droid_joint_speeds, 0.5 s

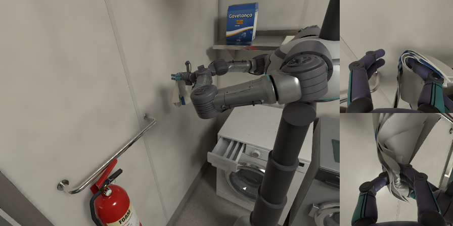R joints 46 32 125 98 -161 -31 -63, 479 -42 1443, 81 53 -24, -57 80 -16, 1, tips 0 -7 95, 8 3 97, -8 7 95. L joints 71 20 95 90 -7 57 -19, 508 4 1474, 96 -22 -17, -26 -94 -24, 31, tips 0 22 96, 8 -21 97, -8 -21 97. Torso joints 812. Camera 38 680 1803, 53 -65 -54, -82 -56 -13

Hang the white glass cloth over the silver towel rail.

[0.16, 0.11, -0.13, 0.03, 0.19, -0.05, -0.10, 1.00, 0.000, 0.000, 0.000, 0.000, 0.000, 0.000, 0.000, 0.000, 0.000, 0.00, 0.17, -0.01, 0.29, 0.02, 0.13, -0.01, 0.63, 0.000, 0.000, 0.000, 0.000, 0.000, 0.000, 0.000, 0.000, 0.000, 0.000]
